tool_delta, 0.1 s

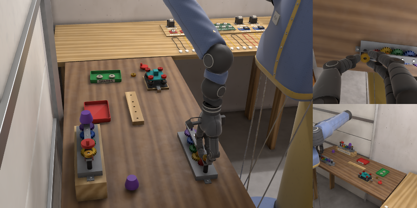R 192 822 1077, 1 100 0, -23 1 97, 16, tips 0 -22 176, 15 18 177, -15 16 177. Base. Camera 915, 1 50 87, 100 -2 0

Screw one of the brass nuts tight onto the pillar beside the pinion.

R502501501501500550485t500511496i500492497m500495498 B500500500
